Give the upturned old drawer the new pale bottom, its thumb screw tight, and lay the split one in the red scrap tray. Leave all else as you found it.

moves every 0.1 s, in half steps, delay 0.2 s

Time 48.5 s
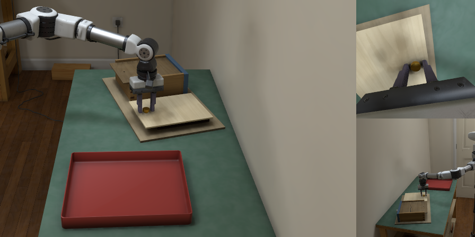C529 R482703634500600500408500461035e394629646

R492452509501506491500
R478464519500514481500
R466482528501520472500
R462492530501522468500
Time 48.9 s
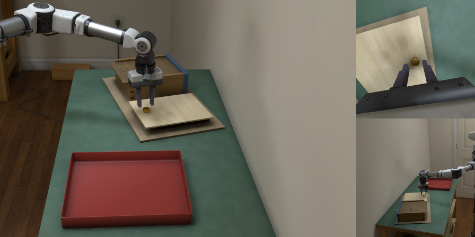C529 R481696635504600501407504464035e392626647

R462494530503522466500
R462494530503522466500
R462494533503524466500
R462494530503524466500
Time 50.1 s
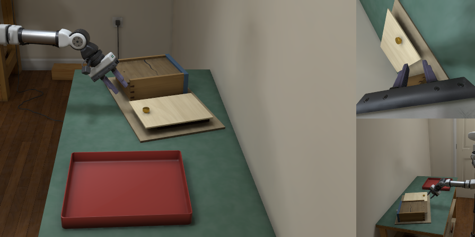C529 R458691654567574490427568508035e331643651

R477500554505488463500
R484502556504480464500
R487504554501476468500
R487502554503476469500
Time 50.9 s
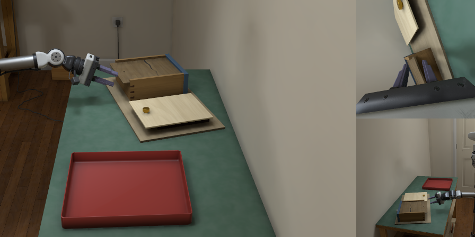C529 R449691676593534511466594502035e313671632

R485500554504474467500e526582436
R487500551503476469500e540582433
R488502545502480475500e546572439
R490502534502484482500e540554452
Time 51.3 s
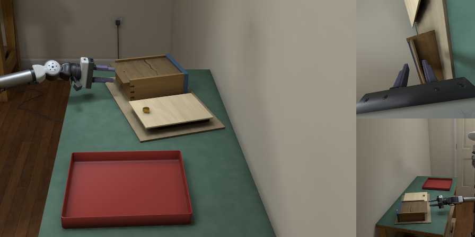C529 R446691687595512529488599500035e315685621

R493502522501490487500e528534468
R496500510e514516485
Re503504495
hold
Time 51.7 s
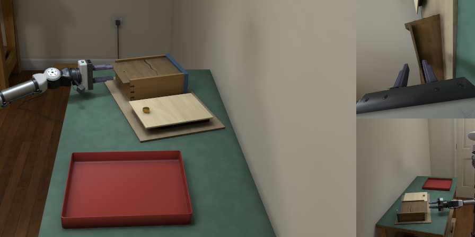C529 R444692694593500538500600500035e323697611

hold
R515506514
R529510528499500497500
R541512528
R538510519
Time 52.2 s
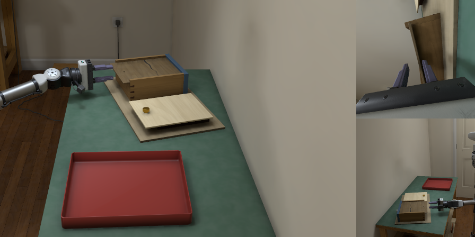C529 R446692696593500538500600500035e327698612

R524504511500498500500
hold
hold
hold
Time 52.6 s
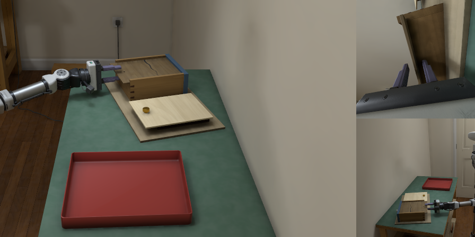C529 R452694699593499538502600500035e332698614

hold
R500500500500500500465
hold
hold
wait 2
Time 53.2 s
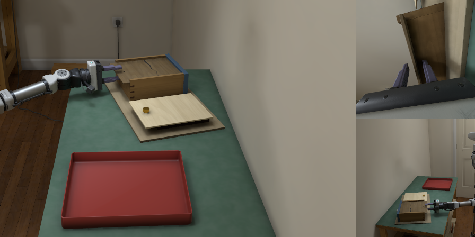C529 R452694699592499538502600500030e332698614

hold
hold
hold
Re510510492
Re523520479
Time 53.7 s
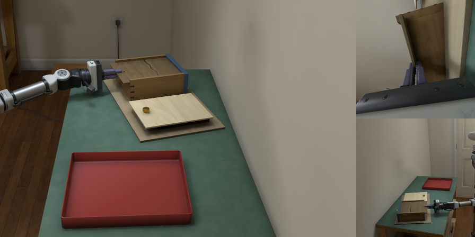C529 R452694699592499538501600500005e332697614

Re534526469
Re538528467
Re540528466
R502498501e541524469
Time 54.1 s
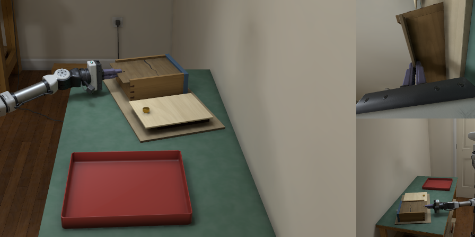C529 R452694699592499538501600499005e335700612

R498498499e536522469
R485498493e526520467
R470498488e510520461
R452498482
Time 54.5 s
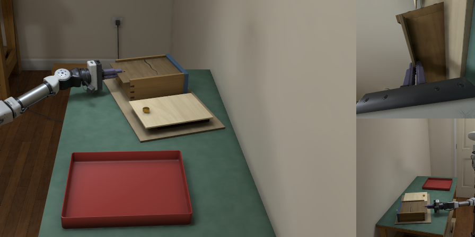C529 R452694699592499538501600499005e344706604

R438498475
R428498471
R423496468
R422496467
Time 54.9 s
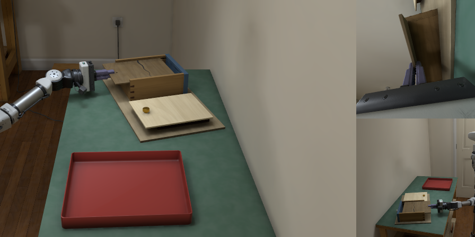C529 R443694696592499538501600499005e344709596

R420496466
R420498466
R420498466
R420498469
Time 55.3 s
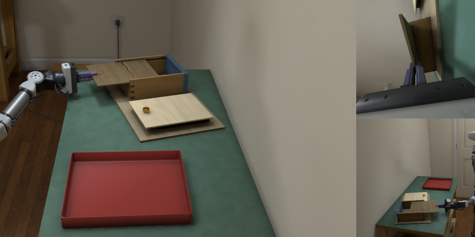C529 R427694689592500539500600499005e348714581

R420496469
R420496469
R425496469
R437498472
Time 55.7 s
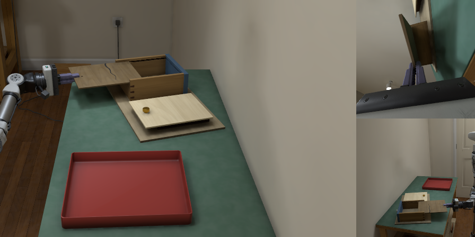C529 R410694682592500538501600499005e356715571

R453498480
R476498489
hold
R500498500
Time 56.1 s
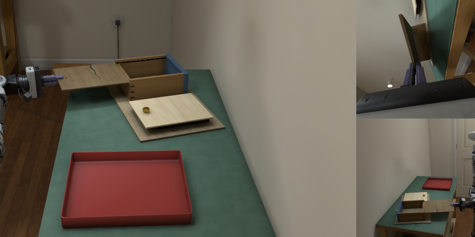C529 R397694676592500539501600499005e360715567

hold
R500498500
R503482492e514498497
R508460479
R516436463501502498500
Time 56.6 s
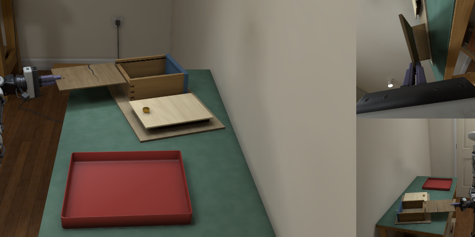C529 R396694676592500538501600500005e360715567

R529422447501506498500
R544430431500518500500
R556454419501530503500
R563476412501538506500e509500494
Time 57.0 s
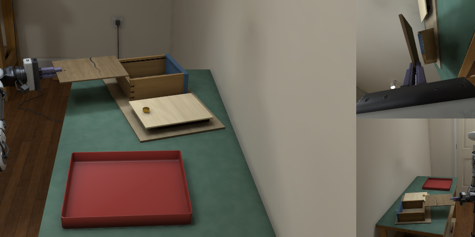C529 R401681668593500536500600500005e364714565

R566484411501538506500
R565486413501538506500
R563488412501540506500
R560490413501540506500
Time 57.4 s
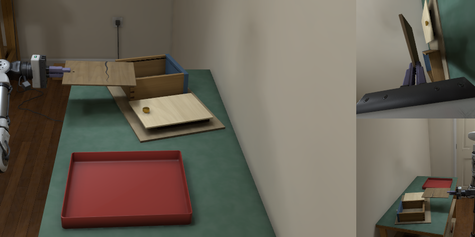C529 R413676650599504512496600500005e366714563

R560490413501540506500e493500507
R560488413501540506500e493500512
R558490412503540507500
R556492412503538507500
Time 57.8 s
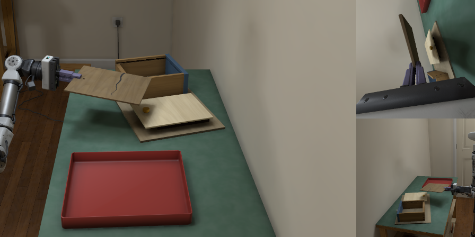C529 R427674630597510480490599503005e364714564

R552494410503538507500
R550494411504538505500
R547496411504540505500
R546498413504538505500
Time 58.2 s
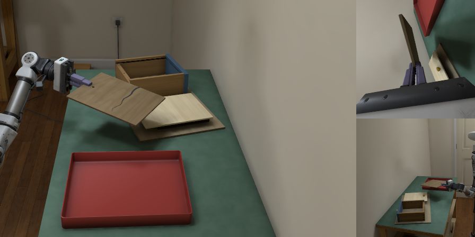C529 R439672612588516455487599509005e359715570

R543500414506538506500e464492572
R541502413506538506500e466486583
R537504412506538506500e475480591
R537504412507538504500
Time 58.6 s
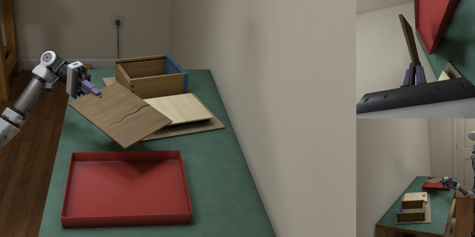C529 R447672596573522436485598517005e354714579

R536506414508538505500
R534508413508536505500
R533508414508536505500
R533508414507536504500
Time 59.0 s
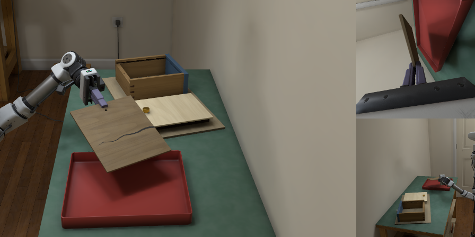C529 R455674576549530418487595527005e354707603

R534506417507538504500
R533506419507536504500
R531506425510534504500
R526504441508526503500
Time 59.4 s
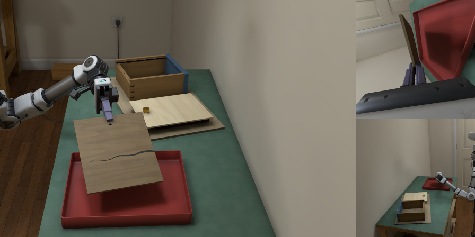C529 R461675558525537410491593536005e368698616

R520502458503518502500
R511500476500510500500
hold
hold
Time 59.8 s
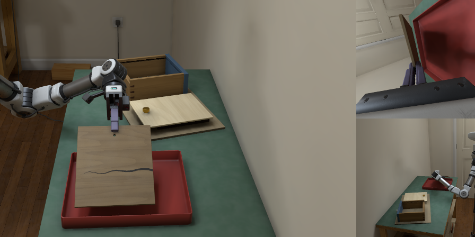C529 R465676548510541409495591541005e380692619

hold
hold
R497516501497500501500
R493534503
R493550503
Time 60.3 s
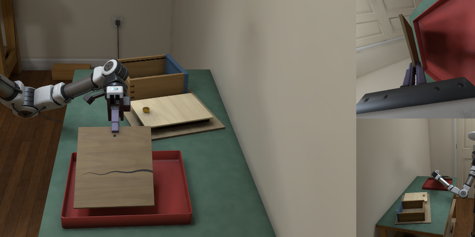C529 R465676548510541409496591541005e380692619

R498552503
R500548500
R500534500
R498518499
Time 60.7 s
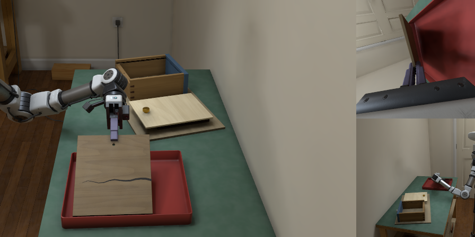C529 R464685549510540409496592540005e376696616

hold
hold
hold
R500498500500500500540
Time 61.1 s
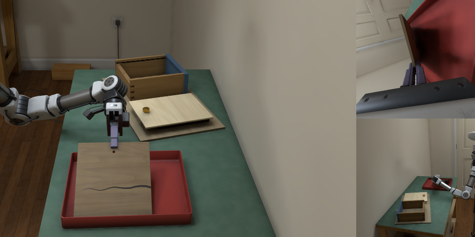C529 R464690549510541409496591540005e374697614

R500500500500500500540
R500500500500500500540
R500500500499498502540
R500498500499500502539
R500500500500500500500
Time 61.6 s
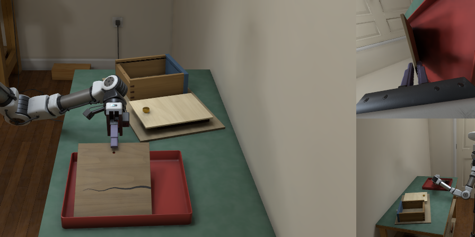C529 R464690549510541409496591541018e375697615

hold
hold
R500508500504500500500
R501526503516500501500e504496505
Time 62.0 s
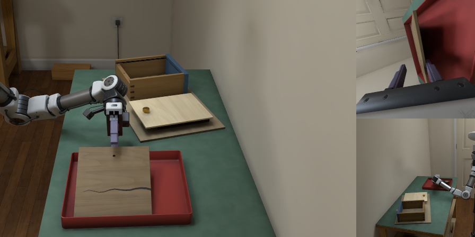C529 R464690549510541409495591541050e374697615

R500542507528500504500e509490513
R498548511536500504500
R499548513537500505500
R498546515540500504500
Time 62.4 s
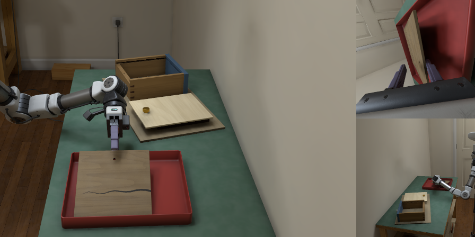C529 R465696549510553416494585552050e375696616

R499540513540500504500
R498534511540500504500
R498528511537500505500
R499522509535500505500
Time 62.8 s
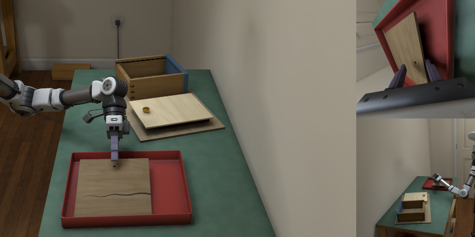C529 R464704552508574433492567573050e379691621

R500508512524500503500
R498494511513500501500
R498488511
hold
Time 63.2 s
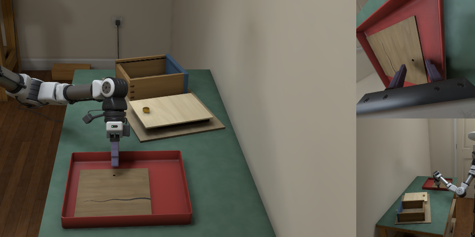C529 R464708554506586450490551586050e385685625

hold
hold
R498474506496496500500
R500448514489492498500
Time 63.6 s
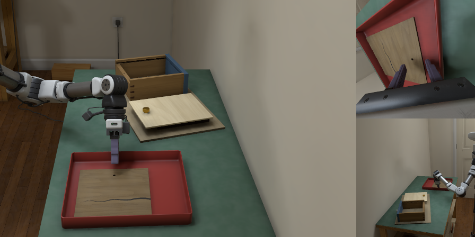C529 R464706555506587451490550586050e385684626

R501430524480488494500
R501432529473484495500
R500450533468484491500e446534487
R502474534464486489500
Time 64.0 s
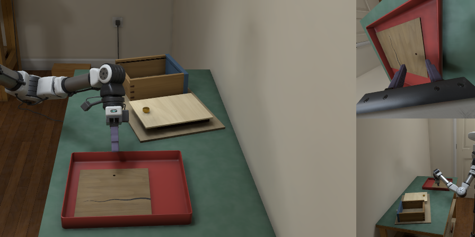C529 R464696558511581443486558580050e383683627

R503490533461486487500
R505492534464486486500
R504492535464486486500
R503490537464486486500
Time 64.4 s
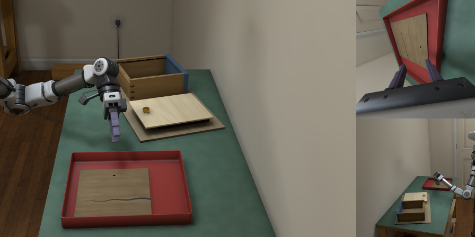C529 R464691565524563426484577561050e371692623

R503490537463486488500
R503490537465486487500
R503490537465484487500
R503490540468480487500
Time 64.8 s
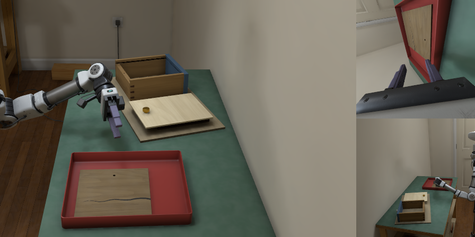C529 R464689573536540416486591538050e362700614

R504492543473474487500
R504496545480470490500
R505500544486464491500
R507502542494462494500
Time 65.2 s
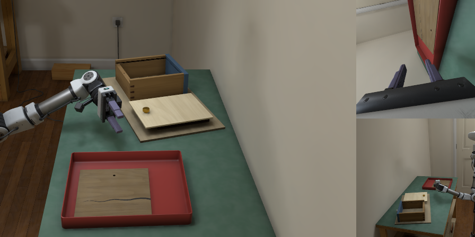C529 R465687582552518417491598516050e356707601

R508502540498460496500
R508502540498460496500
R508502540498458496500e558510357
R507502542499458497500e562496369
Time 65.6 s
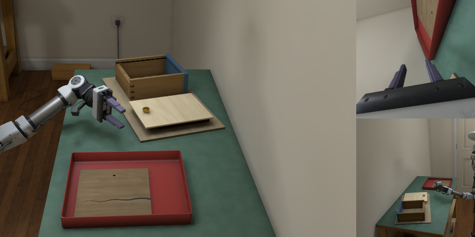C529 R466688591574512433492599509050e355713582

R505504541499460497500
R504504543499460497500
R502504542498460496500
R501504543498460496500e533476419
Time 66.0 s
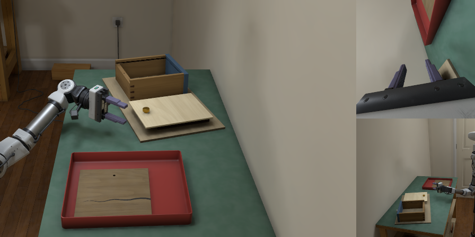C529 R467688599590509457493600506050e367713555

R500504545499458497500e532472423
R500504545499458497500e526470429
R499504542498458496500e523470434
R498504544498460496500e524468440
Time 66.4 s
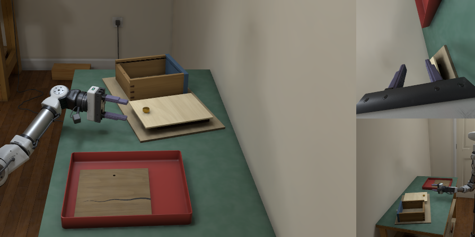C529 R467689609599506488494600502050e374707535

R501510548499460497500e525468445
R501518550498458499500
R503532554499460502500
R505538553499462502500
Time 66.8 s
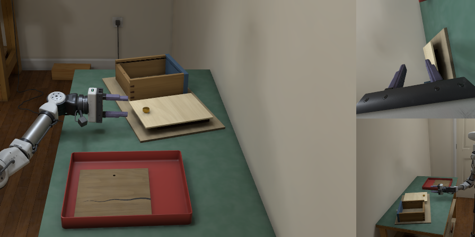C529 R467691617599504513496600500050e378702527

R504536545499470502500e522482483
R502528530498480503500e519486488
R501514517501490503500e512492496
Re504496498
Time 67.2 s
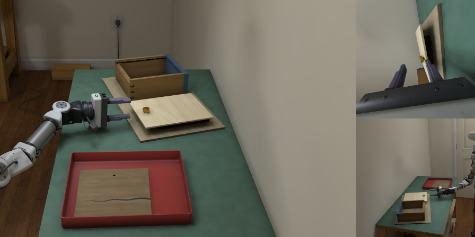C529 R467698627593506535495600498050e382698521

hold
R501500498
hold
R510508506
R525518521
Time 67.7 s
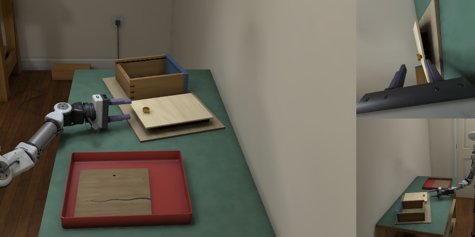C529 R468699628592506538494600498050e384697521

R538522529
R547514527
R539504517
R521500508
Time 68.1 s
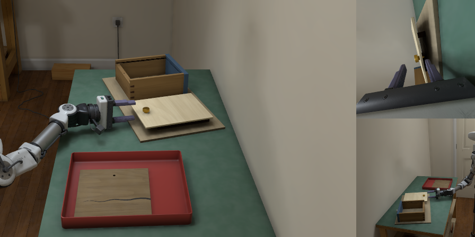C529 R472702632592506538494600498050e385699525

Re510496499
hold
hold
R500500500498500499460
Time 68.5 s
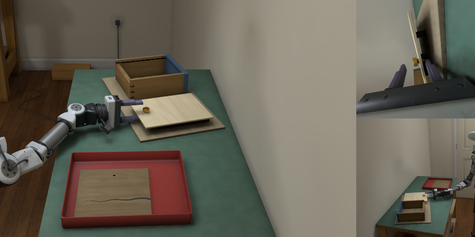C529 R477702634592506538494600498050e387700529

R501500498498500499460
R501500498500500500460
hold
R500500500500500500460
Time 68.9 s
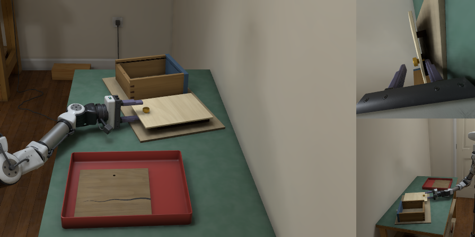C529 R477702634592506538494600497050e387700529

R500500500500500500470
hold
hold
R498496499
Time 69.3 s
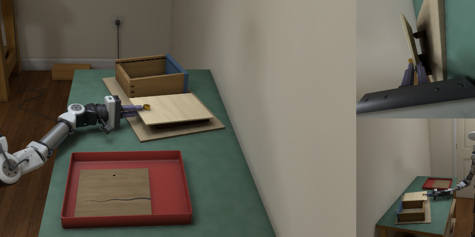C529 R477703634592506538494600497006e387700529

R489480495501500498500
R477460492502500497500
R463434488504500490500
R449420487505498489500e491488473
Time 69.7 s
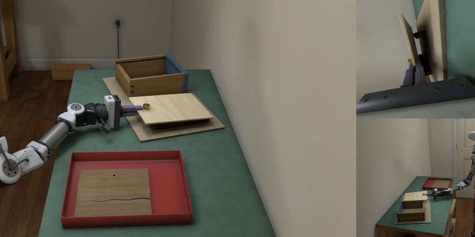C529 R477702634592507538494600497005e387700528

R431428501505498489500e491496485
R414448524e490508505
R405474546e484524533
R401488558e484528547
